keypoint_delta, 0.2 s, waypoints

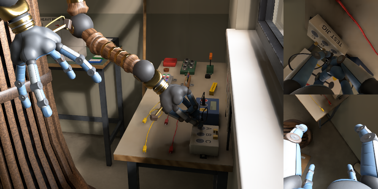R -233 329 789, 35 94 3, -7 5 -100, 195, tips 0 -110 179, 109 0 179, 0 109 179, -109 0 179. L 194 586 1059, 71 68 -16, -66 73 14, 0, tips 0 -24 140, 13 -1 180, 0 23 102, -14 -1 180. Camera 1507, -1 40 91, 100 4 0

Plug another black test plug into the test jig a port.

R500500500501500500501500500m500500500r500500500 L501506501499502501499502501t500489481i489502494m500501506r512502494
